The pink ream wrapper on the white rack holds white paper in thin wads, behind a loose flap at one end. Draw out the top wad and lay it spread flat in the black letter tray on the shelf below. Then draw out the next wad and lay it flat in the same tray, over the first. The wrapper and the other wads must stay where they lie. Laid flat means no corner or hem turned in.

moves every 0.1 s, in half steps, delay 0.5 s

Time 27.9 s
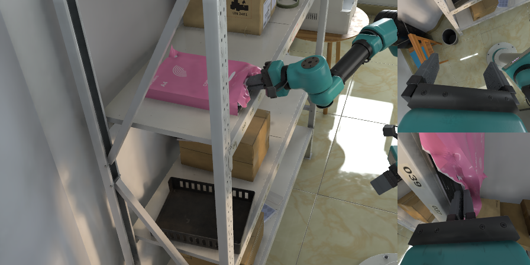C540 R527697547413533537470405512005 L607721461454585526576523561094

R528498488502500508500
R535498483504500509500
R534498485504500509500
R521498491
hold
R501500498
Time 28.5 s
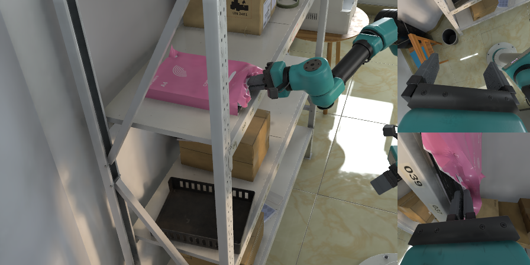C540 R528697546412530537472405511005 L607721461454585526576523561094

hold
hold
R505506499501500503500
R509512496502500504500
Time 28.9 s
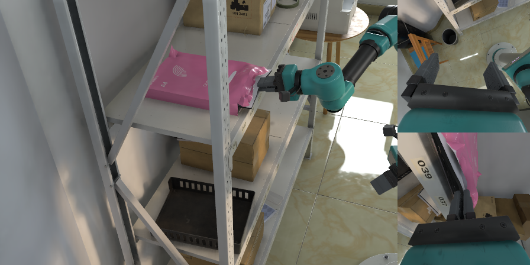C540 R534696544411524537478403510005 L607721461454585526576523561094

R509514496502498504500
R506516497501500505512
R503512499501500505500
R497506501502500504500
R490502506
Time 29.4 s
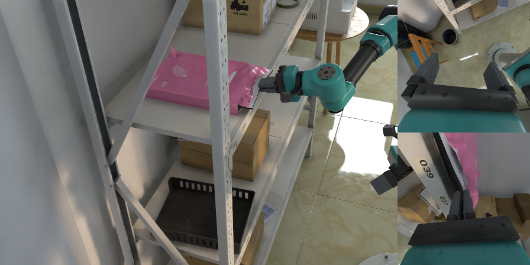C540 R535697543410524538478403509005 L607721461454585526576523561094

R483502506
R487500506
R496498502500500500483
R500496500
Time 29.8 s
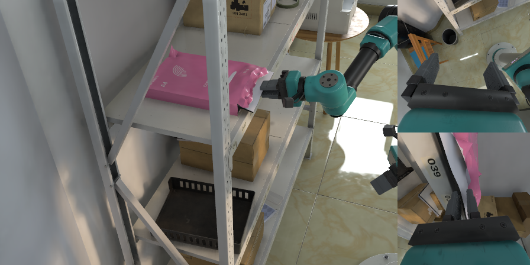C540 R536700543410520538482402508017 L607721461454585526576523561094

R501494498498500499500
R501494498
R500494500
R500496500501500498500
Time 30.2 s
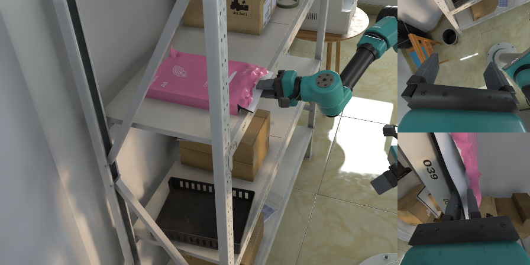C540 R533700544410520538482402507017 L607721461454585526576523561094

hold
hold
hold
R522480490
